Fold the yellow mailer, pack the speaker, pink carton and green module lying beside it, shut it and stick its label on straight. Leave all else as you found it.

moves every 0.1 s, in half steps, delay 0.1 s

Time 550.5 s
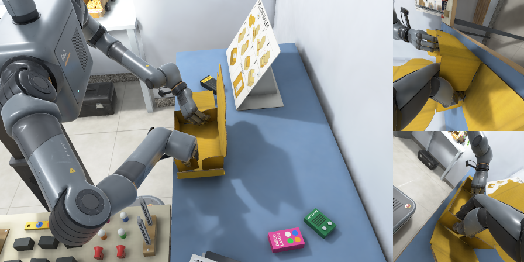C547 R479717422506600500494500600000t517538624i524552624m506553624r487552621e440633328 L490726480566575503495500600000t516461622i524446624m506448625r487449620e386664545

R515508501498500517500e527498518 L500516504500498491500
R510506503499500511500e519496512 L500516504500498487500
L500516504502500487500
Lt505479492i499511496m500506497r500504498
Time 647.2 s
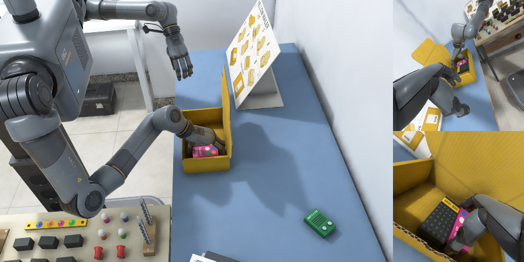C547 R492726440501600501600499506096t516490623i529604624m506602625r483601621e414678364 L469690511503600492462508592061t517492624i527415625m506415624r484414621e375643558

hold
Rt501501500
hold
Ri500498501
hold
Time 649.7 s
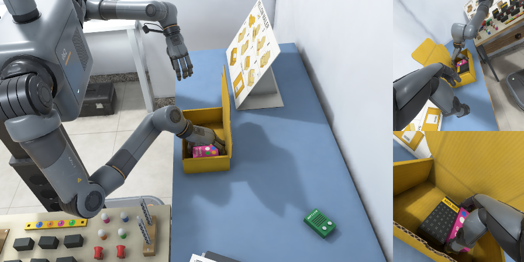C547 R492726440501600501600499506092t517495623i529603624m506603625r482602621e414678364 L469690511503600492462508592061t517492624i527415625m506415624r484414621e375643558

Rt500501500i500497501
Ri499495502
Ri499494502
R500500500i499494501
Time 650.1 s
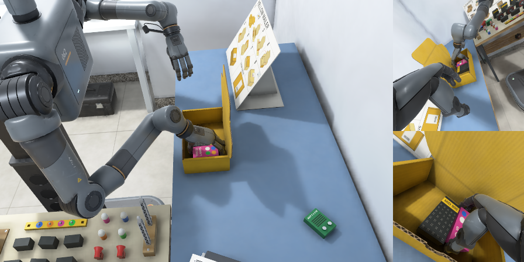C547 R492726440501600501600499506092t517494623i529602625m506603625r482602621e414678364 L469690511503600492462508592061t517492624i527415625m506415624r484414621e375643558

Ri499494501
Ri499494501
Ri499494501
Ri499493502
Ri499493502
Ri499492502
Ri499490502
hold
hold
Ri499490502
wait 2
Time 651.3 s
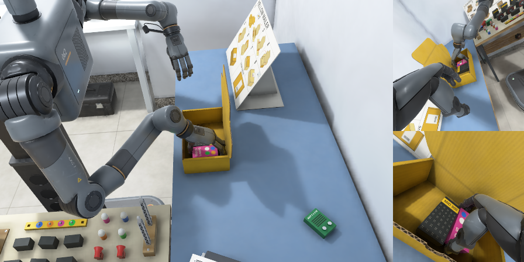C547 R492726440501600501600499506091t517493623i528598626m506603625r482602621e414678364 L469690511503600492462508592061t517492624i527415625m506415624r484414621e375643558

hold
hold
Rt501503501
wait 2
Rt501505501
hold
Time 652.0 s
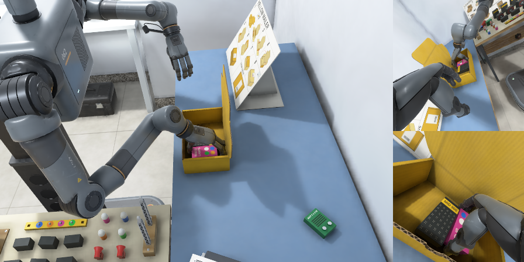C547 R492726440501600501600499506092t517491622i528596626m506603625r482602621e414678364 L469690511503600492462508592061t517492624i527415625m506415624r484414621e375643558

Ri499493501
R501502498
Rt500505501
hold
hold
hold
hold
Rt500505501
hold
hold
hold
Rt500505501
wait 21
R500468500t500507502i499492502m500498500r500498500
R500436500t500506501i499492501
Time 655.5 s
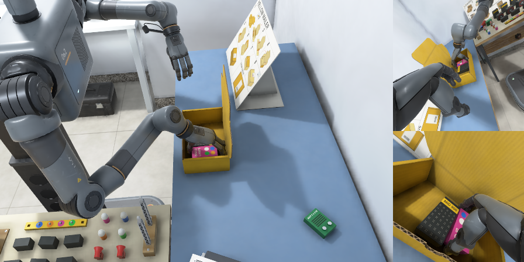C547 R492725439501600500600499506092t517491622i528596626m506603625r482602621e414678364 L469690511503600492462508592061t517492624i527415625m506415624r484414621e375643558

R499418497r500499500
R497412492i499492501
R496410478500502500500e513494488
R494416463
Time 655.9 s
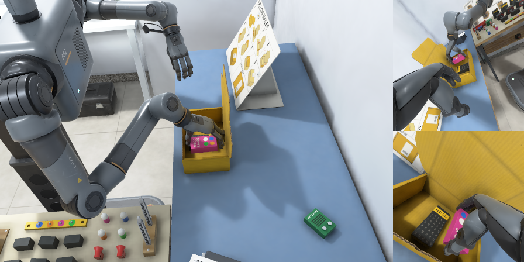C547 R492707438501600501600499506090t516492622i528596626m506601625r483601621e416677363 L469690511503600492462508592061t517492624i527415625m506415624r484414621e375643558

R492422445500504500500
R489428432500506500500
R489434425499508502500i499491502
R491436419497508501500i499490502
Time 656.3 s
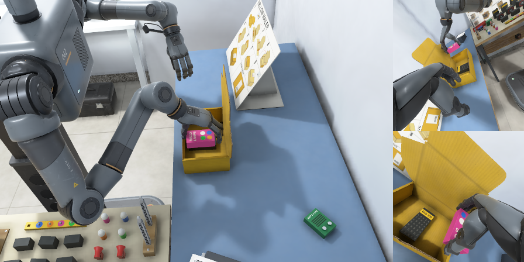C547 R491692427501600501600499503090t516492622i528596626m506601625r483601621e414676358 L469690511503600492462508592061t517492624i527415625m506415624r484414621e375643558

R502444420498510499500
R513454421500514500500
R529468420499518502500i499490501e504488479
R544480421499520502500
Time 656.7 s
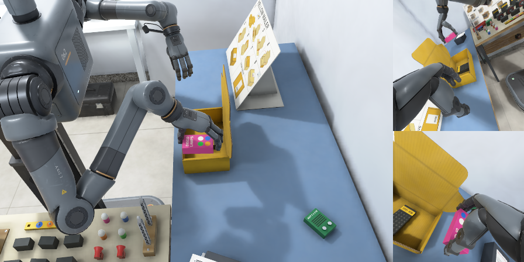C547 R491679410502600501600499495091t516491622i528597626m506601625r483601621e411674352 L469690511503600492462508592061t517492624i527415625m506415624r484414621e375643558

R556490423500522500500i499491501
R565500423498526499500
R573508431498528499500i499491502
R576514438500530500500i499490502
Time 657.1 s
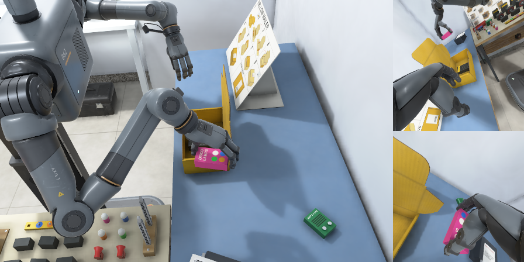C547 R503677393501600501598500478090t516492622i528595626m506601625r483601621e415672350 L469690511503600492462508592061t517492624i527415625m506415624r484414621e375643558

R580522448498532499500i499491502
R582530456498534499500t501506501
R588538463499534497500e555488521
R589542469499534497500i499490501e560484523
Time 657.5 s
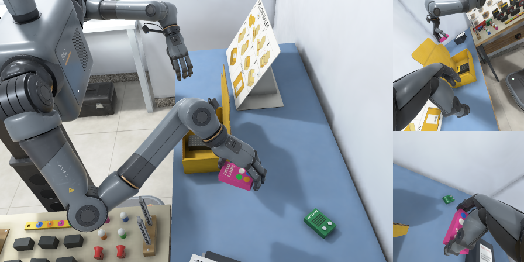C547 R522683380500600501588501452091t516491622i528597626m506601625r483601621e428670354 L469690511503600492462508592061t517492624i527415625m506415624r484414621e374643558

R589542469498536499500i499491501
R587542470498536499500
R589542471499536497500
R582540474499532497500
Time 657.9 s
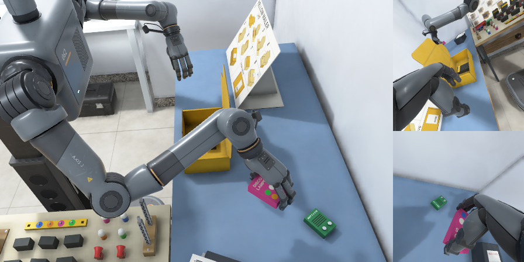C547 R542692373500600501572501430090t517492622i528596626m506601625r483601621e442665363 L469690511503600492462508592061t517492624i527415625m506415624r484414621e374643558

R551524483499520497500i499491502
hold
Ri499490502
hold
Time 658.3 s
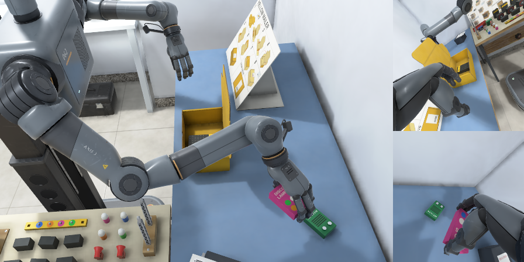C547 R551697370500600501563501422091t517492622i528597626m506601625r483601621e448662366 L469690511503600492462508592061t517492624i527415625m506415624r484414621e375643558

hold
B504500500
B516500500
B532500501
